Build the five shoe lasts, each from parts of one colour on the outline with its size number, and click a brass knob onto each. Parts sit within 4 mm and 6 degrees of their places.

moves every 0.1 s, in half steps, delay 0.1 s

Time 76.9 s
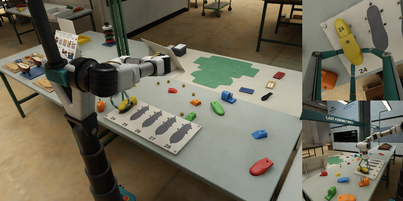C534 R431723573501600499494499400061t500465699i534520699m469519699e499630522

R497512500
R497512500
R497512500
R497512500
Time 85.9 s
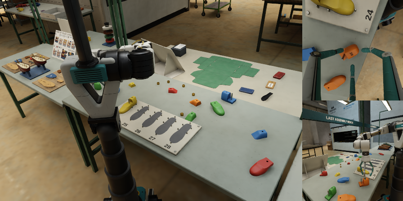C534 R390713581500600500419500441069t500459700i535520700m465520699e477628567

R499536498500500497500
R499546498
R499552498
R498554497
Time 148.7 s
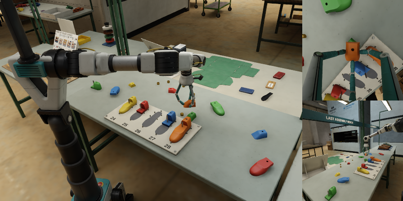C534 R533707537502600501463501407044t500469699i526517699m481511698e501594457

R433498334498390501500t500507499i495491499e438446381
R443500362500408503500e443458405
R456500395500430503500e453476427
R471504434500456503500
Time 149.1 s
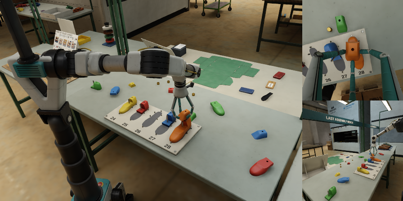C534 R522707511501600501521501402044t500469699i528517700m481511698e491585439

R484508464498476501500
R493508488
R496506498
hold
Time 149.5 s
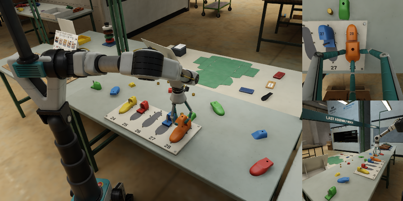C534 R520709504501600501535501406044t500469699i528517700m481511698e489585436

hold
Rt500505499i492491497
hold
hold
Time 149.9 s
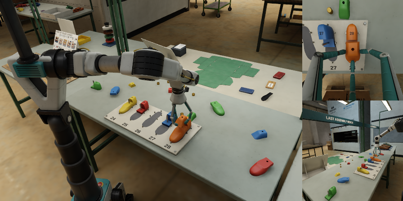C534 R520709504500600501535501406044t500469699i527516699m481511698e489585436

hold
R495496504500502497500
hold
R494496505502502496500
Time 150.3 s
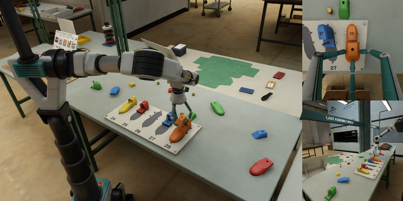C534 R520709504501600501535501406044t500469699i527516699m481511698e489585436

R495500504
R497504502
R498510501
R498512501
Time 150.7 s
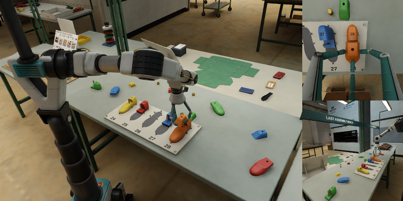C534 R519710505502600502534501406044t500469699i527516699m481511698e489585436

R497512500
R497512500
R497510500
R497512502
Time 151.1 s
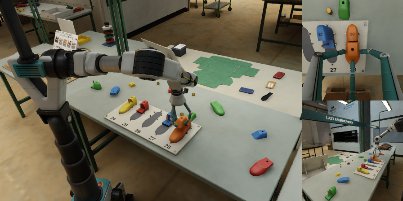C534 R519712505502600502534501406044t500469699i527516699m481511698e490585437

R497512502
R496512501
R497512500
R497510500i494492498
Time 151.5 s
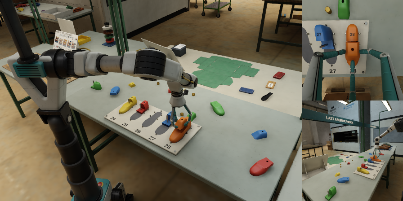C534 R519714505502600502534501406044t500469699i527516699m481511698e491586438

R497512500
R497512500
R497512500
R497510500
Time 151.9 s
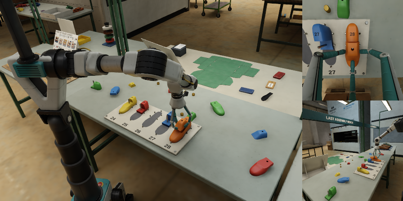C534 R519717505502600502534501406044t500468699i527516699m481511698e491587440

R496510501
R496512501
R497512502
R498512501
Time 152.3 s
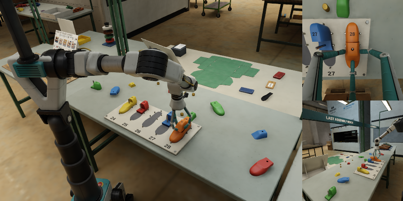C534 R519719505502600502534501406044t500468699i527516699m481511698e492588441

R498510501
R497508500e506514508
R497506500e505514506
R497496500e502504503
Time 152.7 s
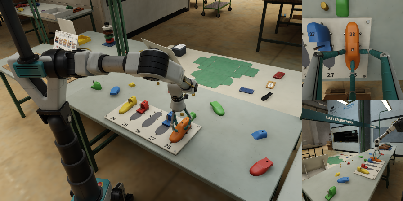C534 R520721505502600502534501406044t500469699i527516699m481511698e493588441

hold
hold
hold
hold
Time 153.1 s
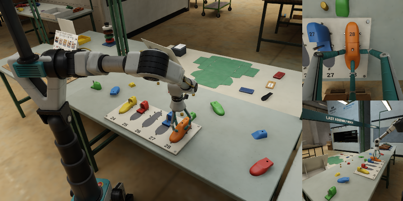C534 R520721505502600502534501406044t500469699i527516699m481511698e493588441

hold
Ri494493499
R496498501t500502500i498497500
Rt500499500i501500500
Ri501500500m499501500
Rt500498500i501501500m498501500
Rt500498500i502501500m497502500
Rt500496500i504502500m496502500
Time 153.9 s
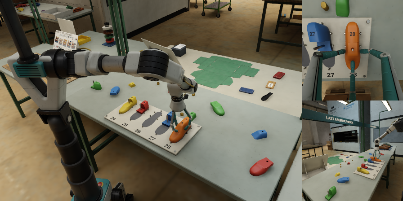C534 R519721505502600502534501406049t500466699i529518700m479512698e493588441

Ri503501500m495503501
Rt500499500i501500500m492504501
Rm493504501
Rm495503501
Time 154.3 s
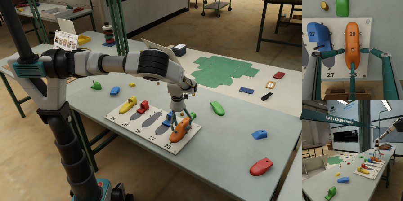C534 R519721505502600502534501406058t500464699i532518699m471517699e493588442

R498490501m497502501
R498480501t500499500
R497458502
R492434506499502498500t500498500i502501500m498501500
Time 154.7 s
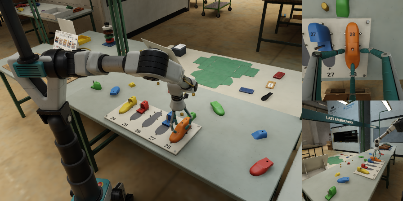C534 R520718505502600502534501406060t500463699i532518699m468518700e492587441

R480430520499510498500t500493500i506504500m494504500
R464442541500518500500t500488500i511506500m489506500
R439464571500532500500t500489500i510506500m490506500e517508525
R415482602498544501500e536526553
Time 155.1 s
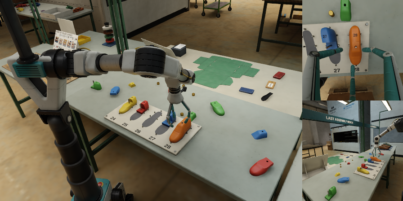C534 R515709511503600501526501403083t500452699i541524700m459524700e491584440

R396492627498556501500e550542577
R384498641498562501500i501500500e559552604
R378500646500566500500e557564615
R374500647500566500500
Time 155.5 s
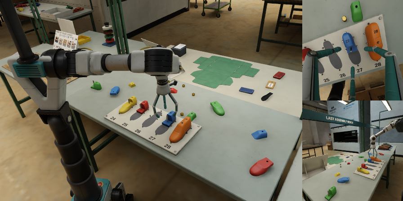C534 R497708532502600500493500400088t500450699i544525699m457525700e500592455

R374498647500568500500
R374498647500568500500
R375498649500568500500
R375498649503568500500
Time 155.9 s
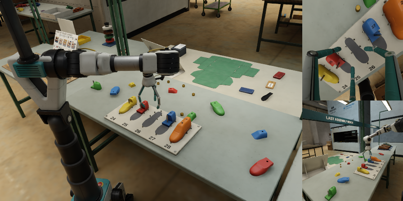C534 R477709557502600499457500410088t500450699i544525699m457525700e506605480

R374498647503568500500e490570675
R375498646503568500500
R374498644500568500500
R375498646502568499500
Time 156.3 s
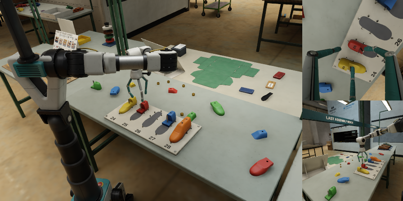C534 R457709581501600498426500433088t500450699i544525699m457525700e504617510

R373498645503568500500
R373498645503568500500
R374498644503568500500
R374498644503566500500e395528645
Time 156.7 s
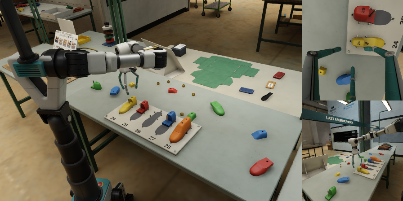C534 R437709606501600498406500466088t500450699i544525699m457525700e491625538

R374502644503566500500
R377508642503566500500
R386526630504562499500
R399546614503554498500
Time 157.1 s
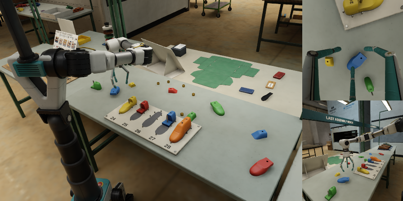C534 R417711630500600498400500503088t500450699i544525699m457525700e470629560

R424562585503540498500
R449568555503526500500
R474556528503514500500
R489538511
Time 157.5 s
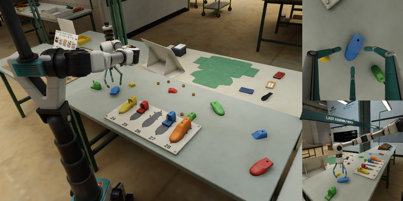C534 R407721642500600498402501521088t500450699i544525699m457525700e455634569

R497518502
hold
hold
hold
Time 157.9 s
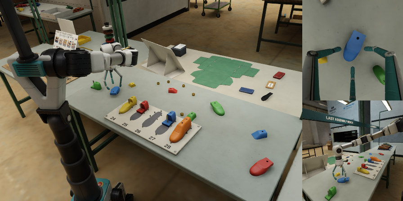C534 R407724642500600499402500522088t500450699i544525699m457525700e454635569

hold
hold
R498498497
R498498494
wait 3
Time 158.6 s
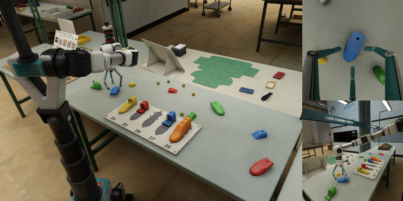C534 R407724642500600499402500522088t500450699i544525699m457525700e455635569

hold
R498500497
R498506497
R498516497
R498528497
R498536497503500500500
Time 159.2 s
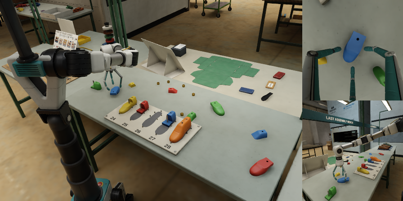C534 R407726642500600499402500522088t500450699i544525699m457525700e454636568

R499538498
R499530498
R499520498t500503500i497499500m502498500
R496508498500500500500t500509500i493496500m507496500
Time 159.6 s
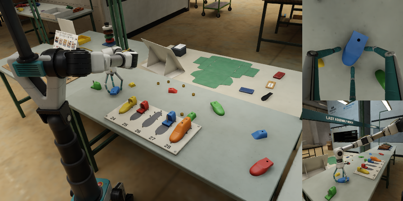C534 R407732642500600500402500522087t500450699i544525699m457525700e453639568

Rt500512500i490494500m510494500
Rt500512500i490494500m510494500
Rt500501500i498499500m503498500
Rt500506499i492495498m508494498
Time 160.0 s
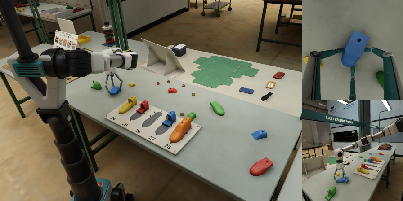C534 R407732642500600500402500522073t500458700i537522700m462522700e453639568

Rt500511498i486491497m514490497
Rt500513498i485490497m515490497
hold
Ri488490498
R499496498
R500488497
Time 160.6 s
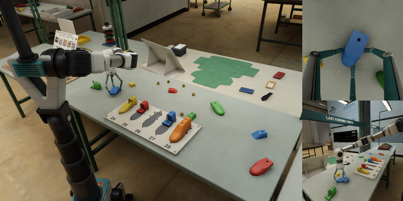C534 R407733642500600500402500522070t500458699i535521699m464522699e453639568

R502474493500498500500
R511442481500490500500t500513498m512489498
R522412463500478500500
R547390430500460500500
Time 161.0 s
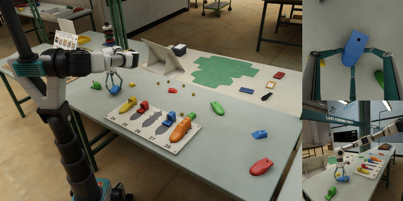C534 R408726639500600500402500517070t500458699i535521699m464521699e458636566

R568390396499442498500t500512498i489489497m512489497
R591414366499426498500
R603446349499416498500
R608472339497410500500
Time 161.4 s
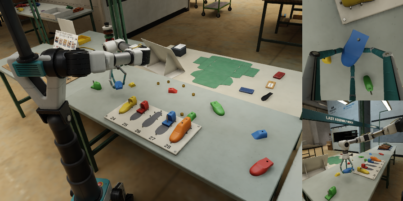C534 R422711621501600501402501480070t500457699i535520699m464520699e479628552

R608488337497406500500
R610494335497406500500
R608496337497406500500
R608496337497406500500
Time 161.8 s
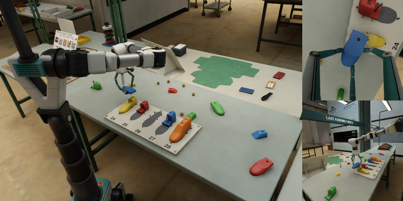C534 R440710594500600501426501433070t500457699i535520699m464520699e497623527

R608496337499406498500
R608498337499406498500i490489498m511489498
R610496338499406498500
R608496339497406500500
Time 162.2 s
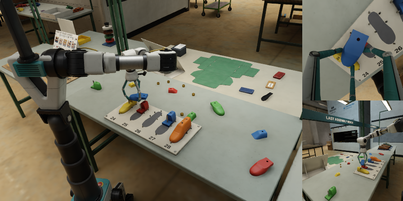C534 R459710568500600501470501405070t500457699i535520699m464520699e506612496

R608496339499406498500
R608496339497406500500e477412312
R608496339500408500500
R606494343500410500500
